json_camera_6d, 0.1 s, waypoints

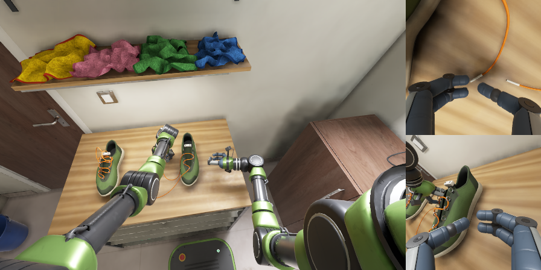R 45 121 917, -67 -14 72, 74 -18 65, 11, tips 0 -15 129, 12 14 130, -12 13 131. L -225 148 1001, 1 57 82, -85 44 -29, 13, tips 0 15 129, 12 -15 131, -12 -15 130. Base. Camera 1785, 0 -60 -80
{"right": {"position": [0.045, 0.121, 0.917], "rotation": [-0.034, -0.974, -0.225, 0.738, -0.176, 0.651], "gripper": 0.011, "thumb": [0.000, -0.015, 0.129], "index": [0.012, 0.014, 0.130], "middle": [-0.012, 0.013, 0.131]}, "left": {"position": [-0.225, 0.148, 1.001], "rotation": [0.524, 0.698, -0.487, -0.852, 0.436, -0.291], "gripper": 0.013, "thumb": [0.000, 0.015, 0.129], "index": [0.012, -0.015, 0.131], "middle": [-0.012, -0.015, 0.130]}, "base": [0.000, 0.000, 0.000]}

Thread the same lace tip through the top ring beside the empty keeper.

{"right": {"position": [0.044, 0.121, 0.917], "rotation": [-0.034, -0.974, -0.225, 0.739, -0.177, 0.651], "gripper": 0.012, "thumb": [0.000, -0.015, 0.129], "index": [0.012, 0.014, 0.130], "middle": [-0.012, 0.014, 0.130]}, "left": {"position": [-0.227, 0.146, 0.986], "rotation": [0.825, 0.443, -0.350, -0.564, 0.686, -0.461], "gripper": 0.012, "thumb": [0.000, 0.015, 0.129], "index": [0.012, -0.015, 0.130], "middle": [-0.012, -0.014, 0.130]}, "base": [0.001, 0.000, 0.000]}
